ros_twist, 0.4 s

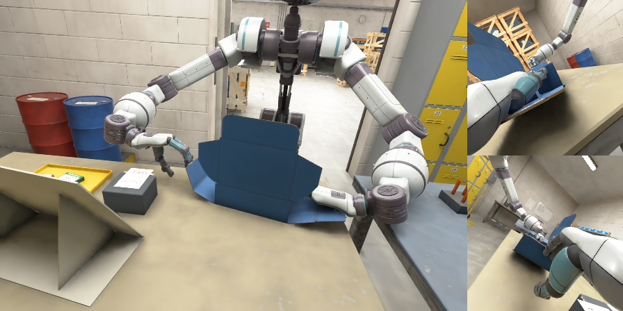R 712 -273 72, 3 60 -80, 3 80 60, 73, tips 21 11 153, 30 105 154, 6 104 154. L 708 164 -17, -8 -51 -86, 2 86 -51, 37, tips 73 -128 92, 37 -179 118, 4 -192 124. Base. Camera 1394 100 498, -87 -23 -44, -28 96 6

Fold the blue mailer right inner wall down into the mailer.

right_twist: {linear: {x: 0.006, y: 0.133, z: 0.031}, angular: {x: 0.55, y: -0.01, z: 0.01}}
right_gripper: {position: 0.071}
right_thumb: {thumb_x: 0.000, thumb_y: 0.002, thumb_z: 0.000}
right_index: {index_x: 0.000, index_y: -0.003, index_z: 0.000}
right_middle: {middle_x: 0.000, middle_y: -0.003, middle_z: 0.002}
left_twist: {linear: {x: 0.000, y: 0.000, z: 0.000}, angular: {x: 0.00, y: 0.00, z: 0.00}}
left_gripper: {position: 0.019}
left_thumb: {thumb_x: 0.000, thumb_y: 0.000, thumb_z: 0.000}
left_index: {index_x: 0.000, index_y: 0.000, index_z: 0.000}
left_middle: {middle_x: 0.006, middle_y: 0.003, middle_z: 0.000}
cmd_vel: {linear: {x: 0.000, y: 0.000}, angular: {z: 0.000}}
